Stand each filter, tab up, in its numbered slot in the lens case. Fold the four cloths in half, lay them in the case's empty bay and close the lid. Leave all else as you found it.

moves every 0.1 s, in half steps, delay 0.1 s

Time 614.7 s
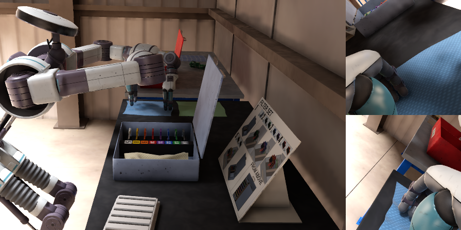C520 R452660755500600501497499600044t521526653i530590655m506591654e482585619 L499665754500600500496500600045t522475653i530410655m506410655e401607824

Ri500505500
hold
hold
R500506500
R500510498498500500500
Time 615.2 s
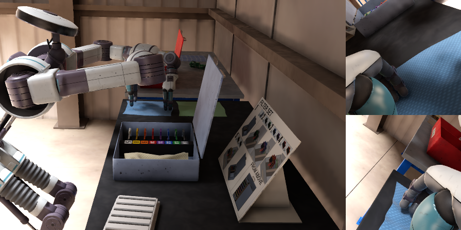C520 R452660755500600501497499600057t521519653i530597655m506597654e482586619 L499665754500600500496500600045t522475653i530410655m506410655e401607824

R500514498
R502514500
R502516500e500500502
R500514500e500500502
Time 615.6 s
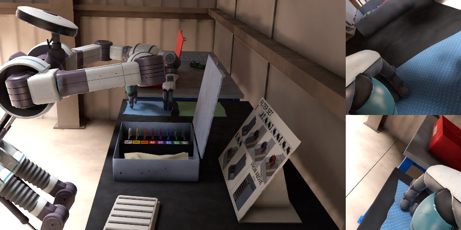C520 R452663755500600500497500600057t521519653i530597655m506597654e482586620 L499665754500600500496500600045t522475653i530410655m506410655e401606824

R500510500
hold
Lt500499500
Lm500500499
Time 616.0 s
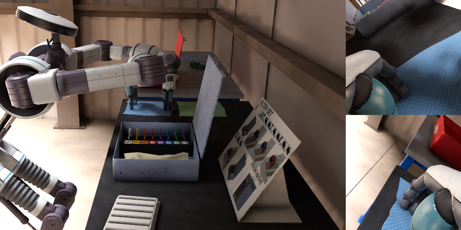C520 R452665755500600500497500600057t521519653i530597655m506597654e482587620 L499665754500600500496500600045t522475653i530410655m506410655e401606824

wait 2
R500504500 L500504500
L500506500t500501500m500500501
R500506500
hold
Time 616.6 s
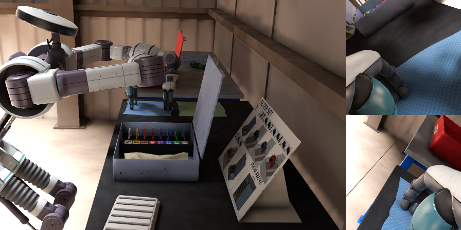C520 R452665755500600500497500600058t521519653i530597654m506597654e483587620 L499665755500600500496500600044t521474653i530410655m506410654e401606824

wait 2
Rt500501500i500499500
R500506500t500503500
Rt501506500i500497500m500499500 Lm500499501
Rt501507499i500496500
hold
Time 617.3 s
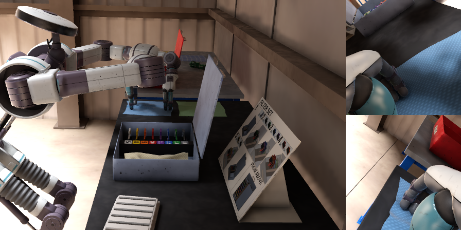C520 R452665755500600501497499600053t522523653i530596654m506597654e483587620 L499665754500600500496500600044t521474653i530410655m506410654e401606824

Rt500504500i500496500m500498500
hold
Rt500502500i500496500m500498500
Rt500502500i500495500m500498500 Lm500498501
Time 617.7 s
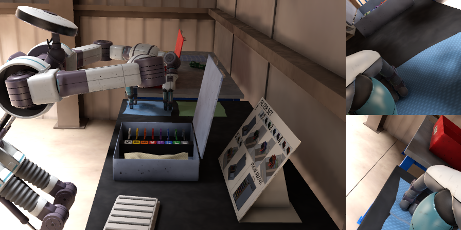C520 R452665755500600501497499600046t522529653i530596655m506594654e483588620 L499665754500600500496500600044t521474653i530410655m506410654e401606824

Rt500502500i500494500 L500508500
Lt500499500i500501500m500500501
Rt500502499i500494499m500498500 L500506500t500498500m500501500
Lt500494499i500504499
Rt500502500 Lt500493499m500502499
hold
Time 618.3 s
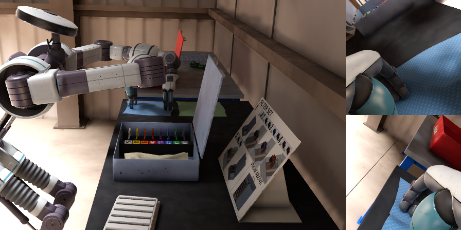C520 R452665755500600501497499600041t522531652i530593654m506592654e483588620 L499665754500600500496500600038t521470653i530413654m506411654e401607824

R502506498 Li500501500m500502500
Rt500501500i500495500m500499500 Li500501500m500502500
L500506500
Rm500499500 Lt500498500i500501500m500502500
Rt500502499i500495499m500499500 Li500501500m500502500
Rt500502500 Lt500497500i500501500
Li500501500m500503500
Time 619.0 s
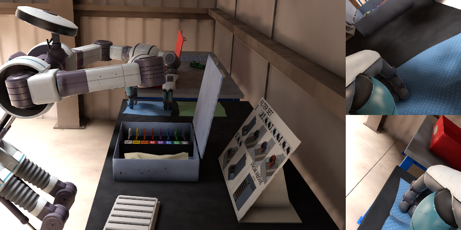C520 R452665755500600501497499600036t522534652i530591654m506590654e483588620 L499665754500600500496500600034t521468653i530416654m506412654e401607824

Li500501500
Ri500495500m500499500 Lt500497499i500501500
Rt499501500 L502508502i500501500m500503500
Li500501500m500503500
Ri500494499m500499500 Lt500499500
Rt500501500
Rt500503499i500493499m500498500 Lt500497500i500502500m500504500
hold
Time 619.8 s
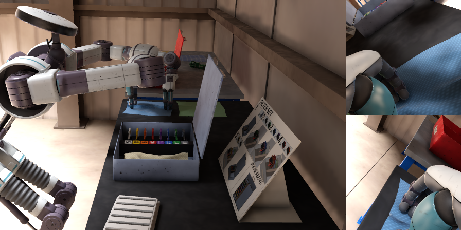C520 R452665755500600501497499600033t522535652i530589654m506588654e483588620 L499665754500600499497501600030t522465652i530417654m506413654e401607824

Rt500503499i500494499m500498500 Lt500496500i500502500
Rt500502500 Li500502500m500505500
Ri500495499 Lt500497499m500505499
R502502500500500500500t499496502i500502501m500499501 L502502500500500500500i500502500m500506499
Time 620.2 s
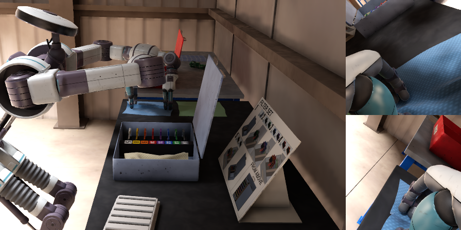C520 R452665755500600501497499600028t522538652i530587654m506586654e483588620 L499665754500600499497501600024t522461652i530420654m506414654e401607824

Rt499497502m500497501 Lt500498500i500502500m500506499
Rm500496501
R500502500m500495500 Lt500498500i500502500m500502500
Rt500502499i500497499m500499499 Li500503499m500502500
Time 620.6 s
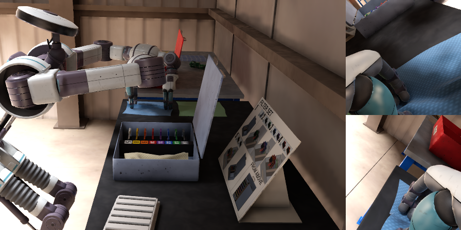C520 R452665755500600501497499600029t521536653i530588655m506583655e483588620 L500665754500600499497501600018t522459652i530422654m506420654e401607824

Rt500507498i500494499m500498499 Lt500497499m500502500
Rt501508498i500493499 Lt500499500i500501500
Lt500501500
hold
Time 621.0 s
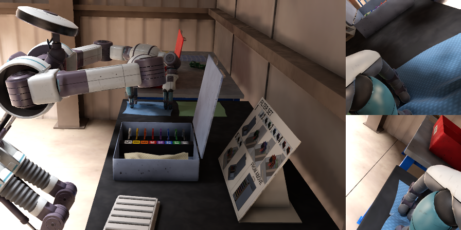C520 R452665755500600501497499600018t522544651i530582654m506581654e483588620 L500665754500600499497501600015t522458651i530424653m506421654e401607824

Rm500499500 Lt500502501i500499501
Rt500501500i500498500 Lt500502501i500498501
Lt500502501m500500501
Rm500499500
Rt500499501
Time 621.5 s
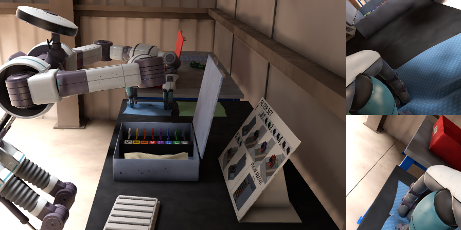C520 R452665755500600501497499600015t522545651i530581654m506580654e483588620 L500665754500600499497501600018t522460652i530423654m506422654e401607824

Rt499498501i500499500
Rt499497501
Lt500501500
hold
R500504500t500497500 L500504500t499502500
R500506500t500495501 L500506500t499502501
Rt500495501i500498501m500500501
Rt500495501 L500508502i500498501
R502508500 Lt500503501
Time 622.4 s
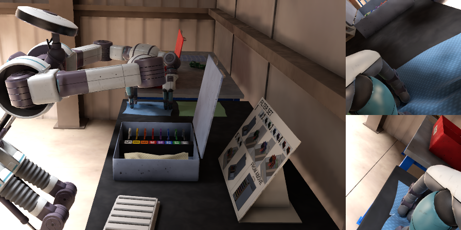C520 R452665755500600502497498600021t521539653i529581655m506580654e483588620 L499665754500600499497501600018t522461653i530423654m506422654e401607824

Rt500501500i500497500m500498500 Lt500501500i500499500
Rt500503499i500496499m500499499 Lt500497499i500502499m500501499
R500508498t500508498i500494498m500498499 Lt501493498i500505498m500503499
Rt501510498i500492498m500497499 Lt501490498i500506498
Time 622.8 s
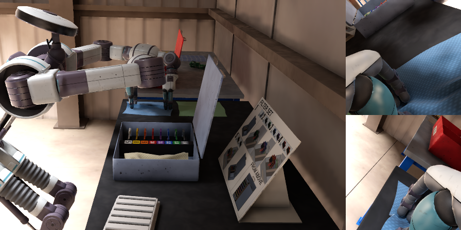C520 R452665755500600502497498600020t522539653i530580655m506578654e483588620 L499665754500600500497500600018t521460652i530423654m506422654e401607824

Rt501508498i500492498 Lt501491498i500505499
L500506498
Rt500503499i500493498m500499499 Lm500502500
Rm500499500 Li500501500
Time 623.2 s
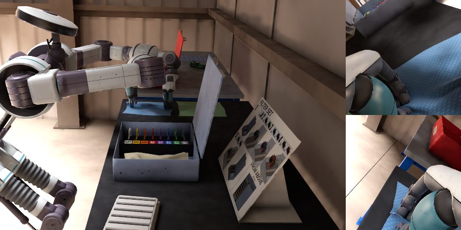C520 R452665755500600502497498600008t522547651i530576654m506576653e483588620 L499665754500600500497500600005t522452651i530429653m506425653e401607824

Rt500502500 L500506500t500498500i500501500
Lm500501500
R502508500t500502500m500499500 L500508500t500498500i500502500
Ri500495499 Lt500497499m500501500
Rt500503499m500499500
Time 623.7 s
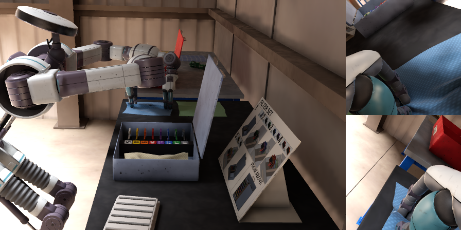C520 R452665755500600502497498600006t522548651i530574653m506574653e483588620 L499665754501600499497501600004t522452651i530429653m506427653e401607824

Rm500499500 L502508502t500498500
Rt500502500 Lt500500501
R500508498t500500501i500496499 Lt500501501i500500501m500500501
Lt500502501
Rt500498501i500497500 Lt499503501i500499501
Rt500497501i500498500 Lt499503501m500501501
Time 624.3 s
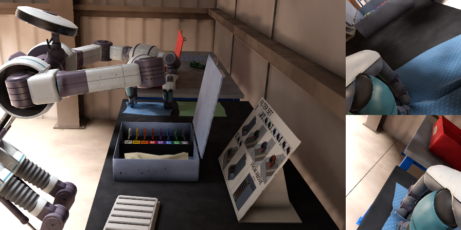C520 R452665755500600502497498600005t522548652i530573654m506573653e483588620 L499665754500600499497501600002t522451652i530430654m506427653e401607824

Rt500497501 Lt499503501
Rt500497501m500500501 Lt499504501
Ri500499500
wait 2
Rt501506498i500494498m500497499 L500508502502500502500t499504501i500498500m500500501
Rt502516495i500487496m500494498 L500506502504500502500t499506502i500496501m500498501
Rt503526489i500480493m500491496 L498500504t500508502i500494501m500496501
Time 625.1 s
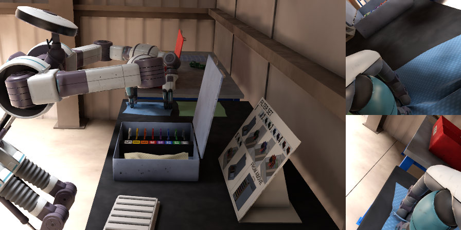C520 R452665755500600502497498600000t522551651i530572654m506570653e483588620 L499665754500600500497500600006t522454652i530428654m506428654e402607824

Rt503524489i499480492m500492496 L498492504t500508501i500495501m500495501
R500508498i499480492m500493497 L496486502t500506500i500496500m500495500
L496482500t500501500i500501500m500499500
Rt503523490 L498488500t500502500i500498500m500498500
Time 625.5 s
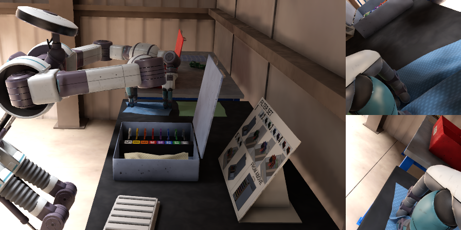C520 R452665755500600502497498600000t522553650i530571654m506567652e483588620 L499663754500600501497499600018t521461653i530423655m506422655e401606824

Ri499479492 Lt500505500i500494500m500495500
Rm501494498 Lt500509500i500490500m500492500
Lt500510500i500489500m500490500
Rt503524489i500478491 Lt500511500i500489500m500489500
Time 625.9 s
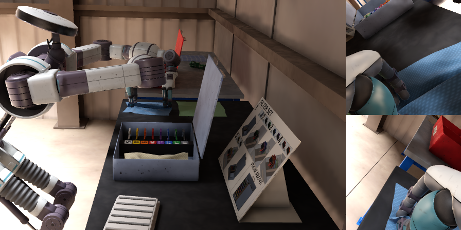C520 R452665755499600502497498600000t522553651i529571654m506566652e483588620 L498662754500600501497499600031t521468653i530416655m506416655e401606824

Rm500494497 Lt500511500i500490500m500489500
Li500493500
Rt502525489
hold
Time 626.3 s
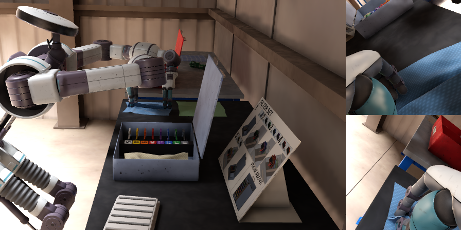C520 R453665755500600502498498600000t524553651i532570654m506564652e483588620 L499662754500600501497499600056t521480653i530404655m506404655e401606824

hold
Rm500495498
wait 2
Rt502525488i496478491
hold
Ri498477491
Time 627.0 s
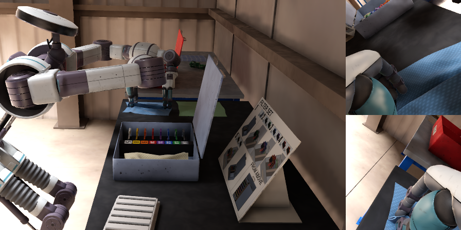C520 R452665755499600502497498600000t522554651i529571655m505563652e483588620 L498662754500600501497499600056t521480653i530404655m506404655e401606824

Rm501496498
Rt503526488
Rm501495498
hold
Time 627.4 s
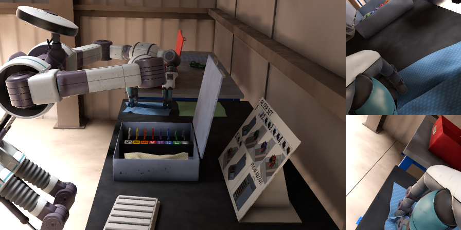C520 R452665755500600502497498600000t524553651i532570655m506563652e483588620 L499662754500600501497499600056t521480653i530404655m506404655e401606824

hold
L498506498
L497512496
L495514493502498500500
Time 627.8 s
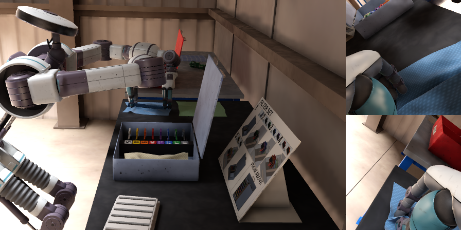C520 R452665755500600502497498600000t524553651i532570655m506563652e483588620 L498663754500600501497499600056t521480653i530404655m506404655e401606824

L495512495
L497508496500500500500
hold
hold
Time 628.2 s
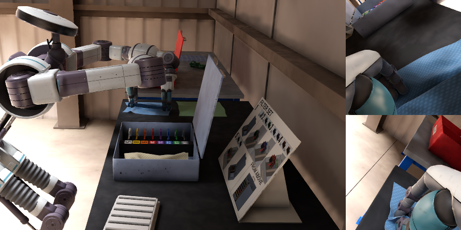C520 R452665755500600502497498600000t524553651i532570655m506563652e483588620 L497665753500600501496499600056t521480653i530404655m506404654e401607824

hold
L502502502
L502504502
L500506500
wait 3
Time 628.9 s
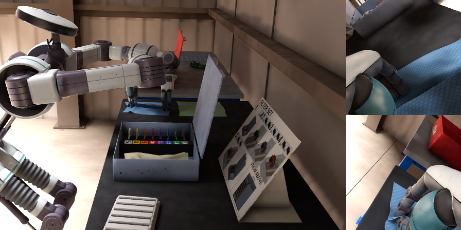C520 R452665755500600502497498600000t524553651i532570655m506563652e483588620 L497665753500600501496499600056t521480653i530404655m506404654e400607824

Lt500496500i500501500
L500506500t500498500i500503500m500502501
Lt500496500i500504500m500503500
Li500501500m501500500
L502508502t500493499i500503500m500501500
Lt501490498i500506499m500503499
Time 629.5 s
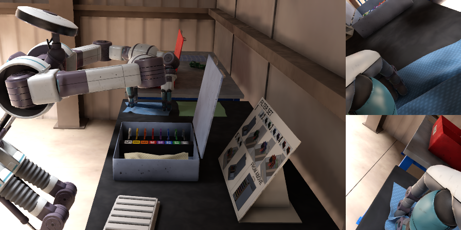C520 R452665755500600502497498600000t524553651i532570655m506563652e483588620 L497665753500600501496499600050t521476653i530406655m506405654e400607824

Lt501490498i500507499
L500506504t501493499i500508499m500504500
L500506504t500496500
Lt500497500i500508499m500503500
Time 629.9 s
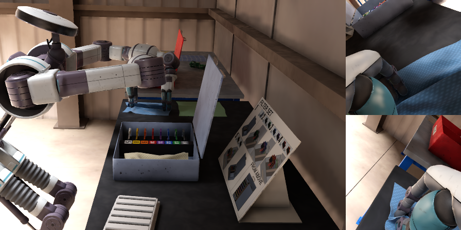C520 R452665755500600502497498600000t524553651i532570655m506563652e483588620 L497665753500600500496500600036t522465652i530409654m506409654e400607824

Lt500497500i500507499m500503500
Lt500496499i500507499m500503499
L502508504m500504500
Lt500497500i500504500
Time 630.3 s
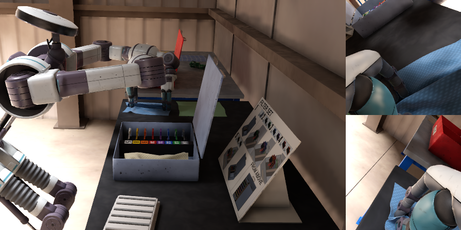C520 R452665755500600502497498600000t524553651i532570655m506563652e483588620 L497665753500600501496499600030t523462652i530415654m506410654e400607824

hold
Lt500498500i500504500m500504500
Lt499497499i500504499m500505499
Li500505499
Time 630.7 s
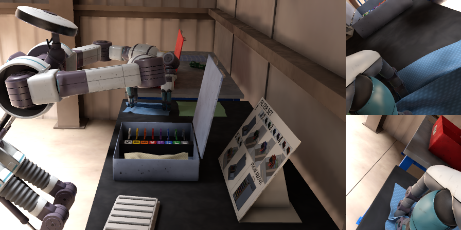C520 R452665755500600502497498600000t524553651i532570655m506563652e483588620 L497665752500600500497500600024t523459651i530417654m506413654e401607824

Lm500504500
L500506504
Lt500499500
Li500504500m500502500
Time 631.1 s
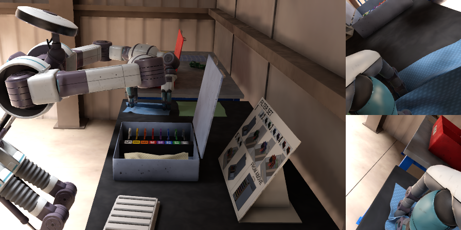C520 R452665755500600502497498600000t524553651i532570655m506563652e483588620 L497665753500600501496499600019t522457651i530420653m506416654e400607824

Lt500498500i500502500
L502508502m500503500
R502502502500500500500 L502502502500500500500t499508503i500497501m500499501
Lt499505503i500501501
R500502500i496477490 L500502502t500502502
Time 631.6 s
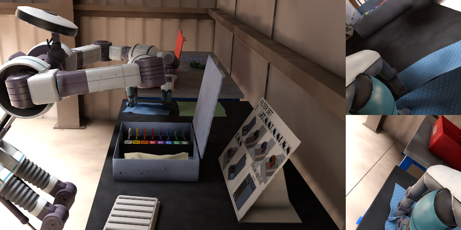C520 R452665755500600502497498600000t524553652i533570655m506563652e483588620 L498665753500600500497500600021t521460652i530421654m506416654e400607824

Lt500498500i500504500m500499500
Lt500499500i500501500m500501500
Lt501495498i500503499m500503499
Lt501491497i500505498m500504499
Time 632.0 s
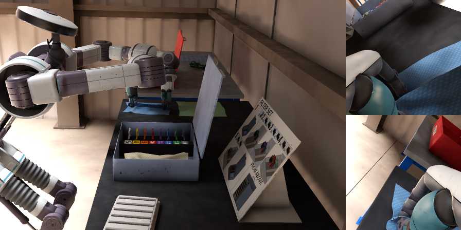C520 R452665755500600502497498600000t522553651i525571655m506563652e483588620 L497665753500600501496499600020t521460653i530423655m506416654e400607824

Lt501491497i500506498
Li500504499
hold
Lt499508503i500496502m500501501
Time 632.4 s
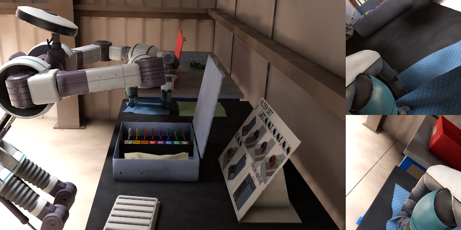C520 R452665755500600502497498600000t522553651i525571655m506563652e483588619 L497665753500600501497499600007t522450650i530429653m506419654e400607824

Li500497502m500503501
Lm500504501
Lt500502501m500505500
Lm500506499
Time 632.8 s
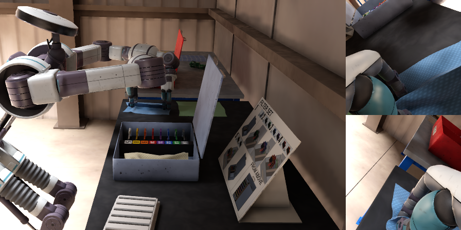C520 R452665755500600502497498600000t522553651i525571655m506563652e483588619 L497665752500600500497500600015t521458653i530426655m506420655e400607824

Lt500497499i500502499m500501499
Lt501493498i500505499m500501499
Lt501491498i500506499
Li500506498m500502499
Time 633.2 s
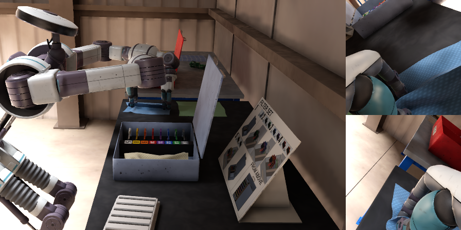C520 R452665755500600502497498600000t522553651i525571655m506563652e483588619 L497665753500600500497500600008t522454652i530428654m506423654e400607824

hold
Lt500499500i500501500m500501500
Lt500501500
Lt500497499i500503499m500502500
Lt501486495i499509496m500505498
Lt503476490i499516494m500509497
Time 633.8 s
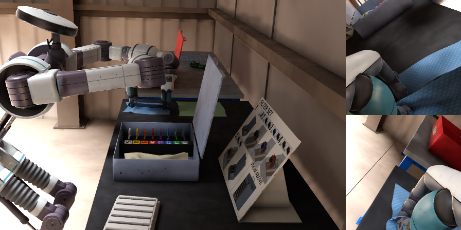C520 R452665755500600502497498600000t522553651i525571655m506563652e483588619 L497665753500600501496499600002t522450651i530431653m506425653e400607824

Lt503475489i499517493m501509497
Lt503475489i500518493
Lt504474488i500519492m500505498
Lm500505498
Lt503473488
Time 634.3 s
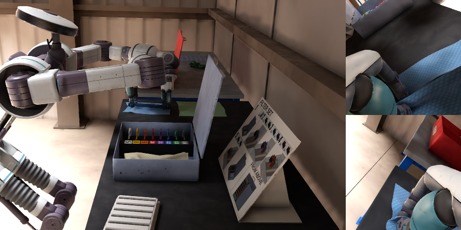C520 R452665755500600502497498600000t522553651i525571655m506563652e483588619 L497665753500600501496499600000t522449651i530431654m506430652e400607824

hold
Lm500506498
hold
R502500500 L500500500
R502494502 L500494500i499520492
R500490502 L502488500
R500486500 L502484500
R500484500 L500484500t504472488
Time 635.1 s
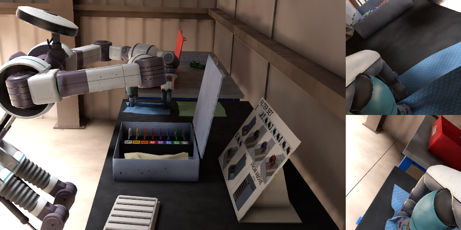C520 R452663755500600502497498600000t522553651i525571655m506563652e483587619 L498664753500600501496499600000t522450652i529432654m506431652e400607824

R500484500498500500500 L500484500
R500484502 L500486500i500520491m501506497
R500484502 L500486502i500521491
R500484500 L500484502
